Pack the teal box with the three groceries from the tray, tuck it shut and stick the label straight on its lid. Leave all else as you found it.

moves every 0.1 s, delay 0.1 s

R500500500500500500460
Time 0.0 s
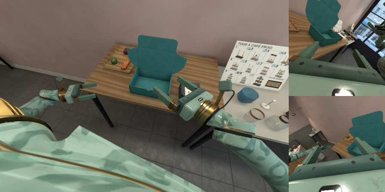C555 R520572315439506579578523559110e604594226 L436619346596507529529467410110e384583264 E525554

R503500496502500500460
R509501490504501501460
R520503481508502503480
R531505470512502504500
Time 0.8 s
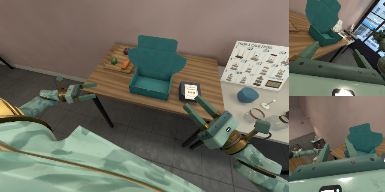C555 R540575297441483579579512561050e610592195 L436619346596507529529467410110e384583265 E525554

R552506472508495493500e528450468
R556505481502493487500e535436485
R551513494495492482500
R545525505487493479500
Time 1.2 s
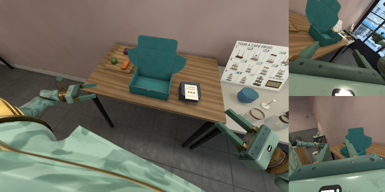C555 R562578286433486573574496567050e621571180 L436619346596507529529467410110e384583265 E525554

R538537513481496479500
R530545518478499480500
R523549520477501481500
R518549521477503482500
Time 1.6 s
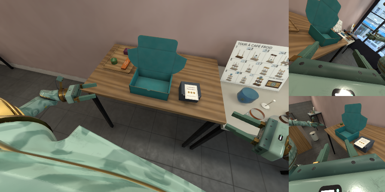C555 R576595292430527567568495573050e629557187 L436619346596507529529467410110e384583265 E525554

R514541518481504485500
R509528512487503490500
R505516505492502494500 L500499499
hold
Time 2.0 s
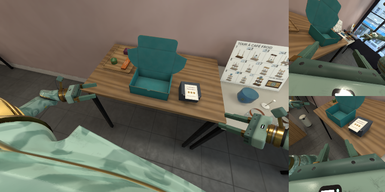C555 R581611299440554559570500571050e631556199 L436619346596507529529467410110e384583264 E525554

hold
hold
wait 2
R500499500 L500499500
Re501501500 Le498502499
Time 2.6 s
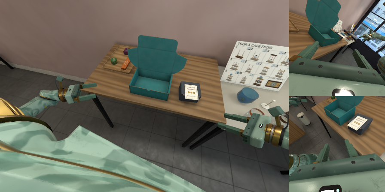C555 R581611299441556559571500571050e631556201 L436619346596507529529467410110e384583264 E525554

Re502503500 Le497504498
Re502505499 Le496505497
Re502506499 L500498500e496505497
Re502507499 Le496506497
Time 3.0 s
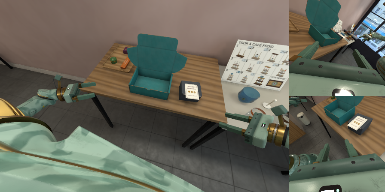C555 R581609298442556559571500570050e631555200 L436617345596507529529467410110e383582263 E525554

R500498500e503508498 Le496508497
Re503509498 Le496509496
Re503510498 L499499500e496509496
Re503511498 Le496509496
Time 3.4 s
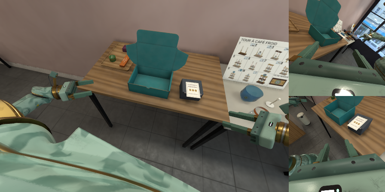C555 R580602297442556559571500570050e632551197 L435610343596508529529467410110e380578260 E525554

R499499500e503512498 Le496510496
Re503513498 Le497511496
Re503513498 Le497511496
Re503514499 Le497512496
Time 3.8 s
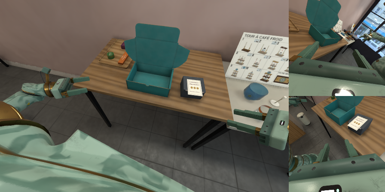C555 R579593294442556559571500570050e632548194 L433601341596508529529467410110e377574256 E525554

Re503515499 Le498513496
R500499500e503515499 Le499513496
Re502515499 Le499513497
Re502515500 Le500513497
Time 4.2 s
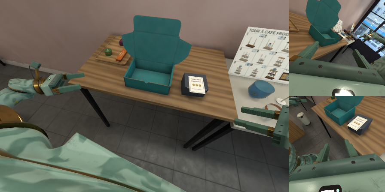C555 R577583290442556559571500570050e631544189 L432591337596508529530467410110e374570251 E525554

Re502515500 Le500513497
Re502515501 Le500513498
Re503516501 Le501514498
Re502516502 Le501514498
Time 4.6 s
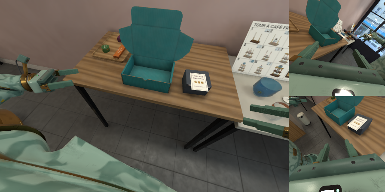C555 R575574287442556559571500570050e630541186 L430582333596508529529467410110e373565246 E525554

R500500500e502514502 Le502512499
Re502512502 Le502510499
Re501510502 L499500500e501509499
L499501500500500500500e501507500
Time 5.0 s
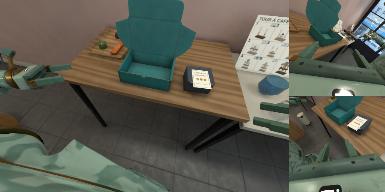C555 R574565283442556559571500571050e630538182 L428573330596507529529467410110e371562242 E525554

R500500501e501508502 Le501507499
Re501507501
R500501500 L501501500
hold
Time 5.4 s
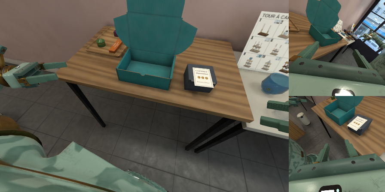C555 R573561281442556559571500570050e629538181 L427569328596507529529467410110e371561239 E525554

hold
hold
B501501501
B505506506
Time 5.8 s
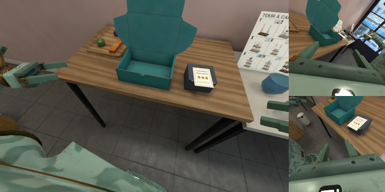C555 R573561281442556559571500571050e629538181 L428569328596507529529467410110e371560239 E525554

R499500500 L499500500 B511515513
B518525521
B523532527
B526536531
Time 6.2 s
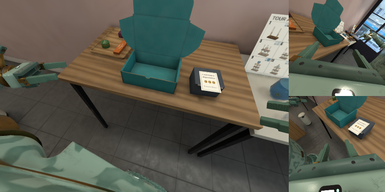C555 R572561281441556559571500571050e629538181 L427569328596507529529467410110e371561240 E525554

B526537532
B525535530
B522531526
B517524520
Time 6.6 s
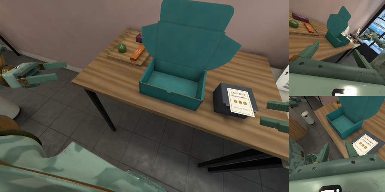C555 R573561281442556559571500571050e629538181 L427569328596507529529467410110e371560239 E525554

B511515513
hold
hold
hold
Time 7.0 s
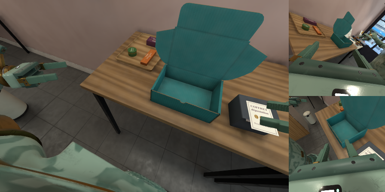C555 R573561281442556559571500571050e630538180 L427569328596507528529467410110e371560239 E525554

hold
hold
hold
hold
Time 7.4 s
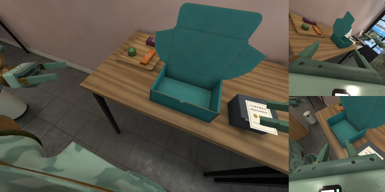C555 R573561281442556559571500571050e629538181 L427569328596507529529467410110e371560239 E525554

E497497
E484482
E465461
E453449
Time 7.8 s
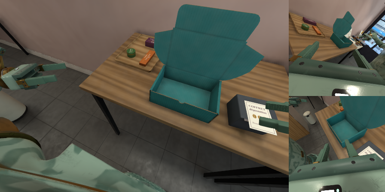C554 R572561282441556558570500572050e630538183 L426569326595507530531467411110e371561237 E524553

E460457
hold
hold
hold
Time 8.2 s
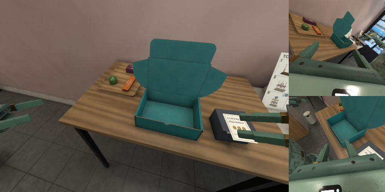C544 R563565290432556548558500582050e636542201 L411573311589507545544467417110e371565214 E515543

hold
hold
hold
L504504505500500501466
L508509512500499501500
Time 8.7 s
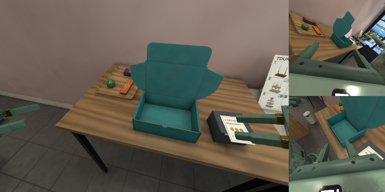C543 R561566292431556546556500583050e636542204 L410573309588507547546467418109e372565211 E514542

L515516522499498502500
L521523532499498503500
L525526539499497504500
L525526543498496505500e492500541
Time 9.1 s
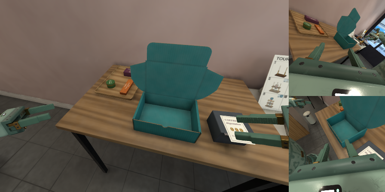C543 R561566292431556546556500583050e636542204 L417581321587511548549468419076e370567219 E514542

L525525545498496506500e493496547
L525522547498496506500e496496550
L523519548498496506500e498492552
L521516547498496506500
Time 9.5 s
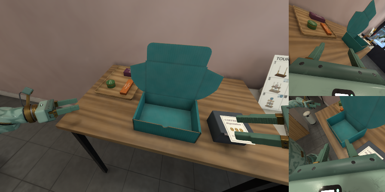C543 R561566292431556546556500583050e636542204 L427591338584518552555469422076e367567239 E514542

L518512544498495507500
L514509540499495507500e509500538
L513507539499496506500e514511533
L515506543498495507500e518514536
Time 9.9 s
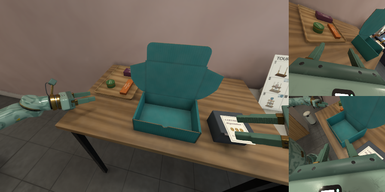C543 R561565291431556546556500583050e636542204 L435596359578527556562474427076e369565259 E514542

L517504548497494510500e522511540
L518501551496492513500e524502544
L517498552495489517500e525492547
L514494546495487520500
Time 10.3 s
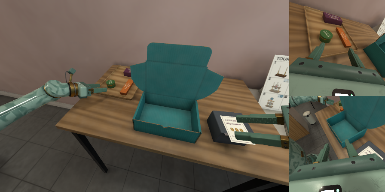C543 R561566292431556546556500583050e636542204 L442598379567541562573480434076e378569276 E514542

L510489539494486521500
L505488527495488517500
L502490516497491512500
L501495508499495507500
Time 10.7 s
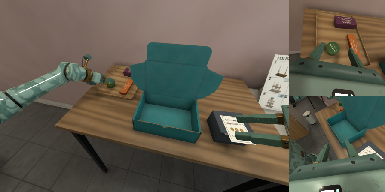C543 R561565291431556546556500583050e636542204 L446594394542561567586497449076e388563292 E514542

L500497503
hold
hold
hold
hold
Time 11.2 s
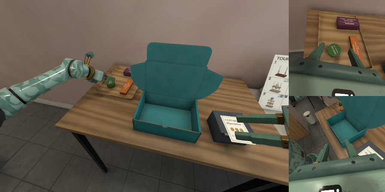C543 R561565291431556546556500583050e636542204 L446593395538563568587500452076e391562294 E514542

L500504501500500500497
L500509503
L500516505500500500496
L501521507
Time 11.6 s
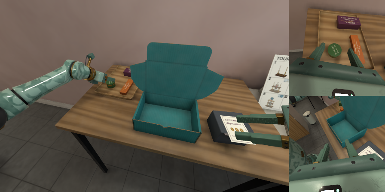C543 R561565291431556546556500583050e636542204 L446596396538563568587500451069e391563295 E514542

L503522508
L503520507
L503513505
L502507503500499500497
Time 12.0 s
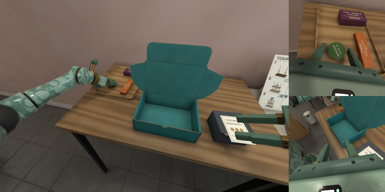C543 R561565291431556546556500583050e636542204 L447605399538563568587500451069e395567296 E514542

L500504501
L500502500500500500497
hold
L500500500500500500497
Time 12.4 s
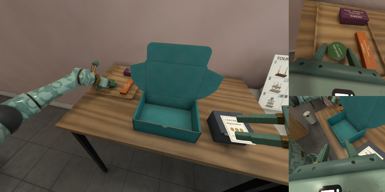C543 R561565291431556546556500583050e636542204 L447607400538563568588500452063e397568297 E514542

hold
L500500499500500500497
L500499499
L499499499500500500497
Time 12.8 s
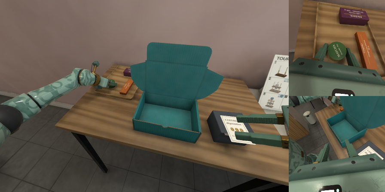C543 R561565291431556546556500583050e636542204 L447607400537563568588500452057e397568297 E514542

hold
L500499500500500500497
hold
L500499500500500500497
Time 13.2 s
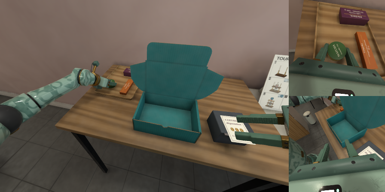C543 R561565291431556546556500583050e636542204 L447607400537563568588500452052e397568297 E514542

hold
L500498499
L500493499
L501487498500501500500
L508477490500505500500
L518469479499510501500
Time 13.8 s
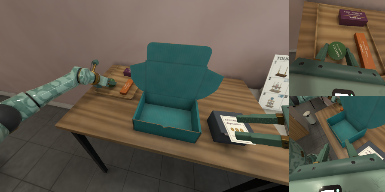C543 R561565291431556546556500583050e636542204 L448605400538563568587500451052e396567297 E514542

L530471466497516501500
L538478455496522501500
L539482448496526502500
L537481444497527501500
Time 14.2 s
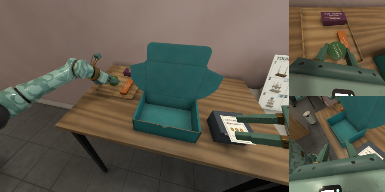C543 R561565291431556546556500583050e636542204 L459594387550566556575499434052e392562296 E514542

L533479442498528500500
L532480441498529500500
L535484444499528499500
L542488448499527499500
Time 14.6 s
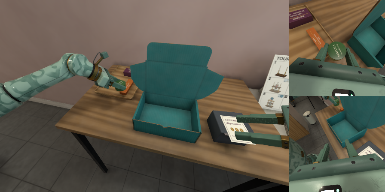C543 R561565291431556546556500583050e636542204 L474586363567568530543498410052e389558294 E514542

L549493454500526498500
L553497460500524498500
L556500465500522498500
L557503469500520497500
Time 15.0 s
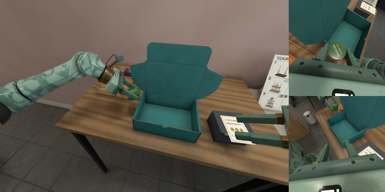C543 R561565291431556546556500583050e636542204 L494583344574567504507497400052e396560299 E514542

L557504472501519497500
L557505474501518497500
L555506477501516498500
L552506479501514498500
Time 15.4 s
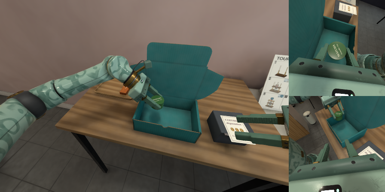C543 R561565291431556546556500583050e636542204 L519585331574564482478498402052e415564308 E514542

L539504484501511498500
L524503491501507498500
L511501496
hold
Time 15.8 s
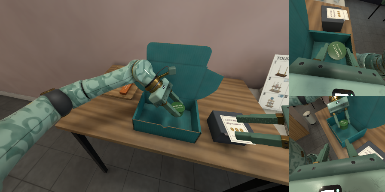C543 R561565291431556546556500583050e636542204 L535587325572563471462500407052e432565312 E514542

hold
hold
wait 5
L502503498
L504509496
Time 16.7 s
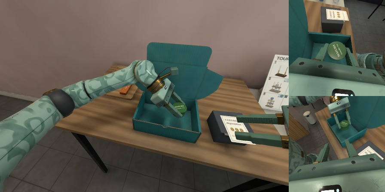C543 R561565291431556546556500583050e636542204 L537587324572563470461500408052e433565312 E514542

L509518493
L512524490
L512528490
L509529492
